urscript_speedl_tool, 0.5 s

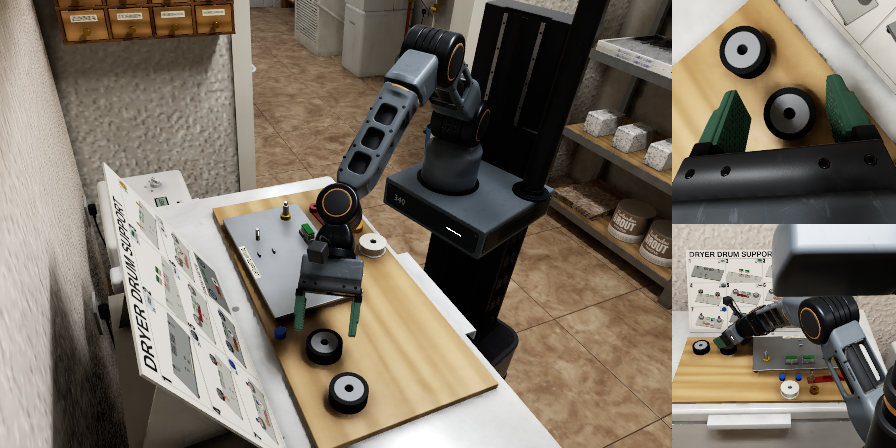R 18 584 552, -8 64 -76, -99 0 10, 72. Camera 657, 3 58 81, 100 -6 0

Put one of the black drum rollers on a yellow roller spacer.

speedl(in_tool([-0.050, 0.000, 0.043, 0.00, 0.00, 0.00]), a=5)
rq_move(60)
